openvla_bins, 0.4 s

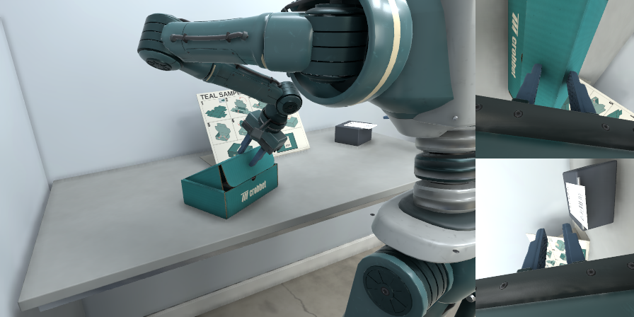R 585 -179 1255, -66 -5 75, 18 96 21, 24. L 28 -7 880, -42 64 64, -64 -71 29, 38. Base. Camera 421, -7 -94 -33

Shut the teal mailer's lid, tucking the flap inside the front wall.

128 128 128 128 128 128 55 125 128 129 115 134 113 117 128 128 128
